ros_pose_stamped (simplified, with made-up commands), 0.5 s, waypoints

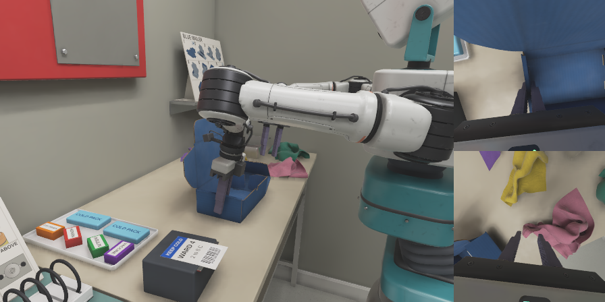R 537 -319 98, 5 17 -98, -59 -79 -17, 46. L 500 106 33, 17 2 -99, 11 -99 0, 9. Base. Camera 74 784 429, 50 -83 -27, -85 -52 3
right_pose: {position: {x: 0.5370, y: -0.3194, z: 0.0983}, orientation: {x: -0.947, y: 0.310, z: 0.002, w: 0.091}}
right_gripper: {position: 0.0456}
left_pose: {position: {x: 0.5003, y: 0.1065, z: 0.0329}, orientation: {x: -0.995, y: -0.056, z: -0.086, w: 0.005}}
left_gripper: {position: 0.0093}
base: {forward: 0.0000, left: 0.0000, turn_left: 0.000}

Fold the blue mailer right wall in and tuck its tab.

right_pose: {position: {x: 0.5480, y: -0.2450, z: 0.0608}, orientation: {x: -0.988, y: -0.038, z: 0.008, w: 0.149}}
right_gripper: {position: 0.0356}
left_pose: {position: {x: 0.5004, y: 0.1065, z: 0.0329}, orientation: {x: -0.995, y: -0.056, z: -0.086, w: 0.007}}
left_gripper: {position: 0.0076}
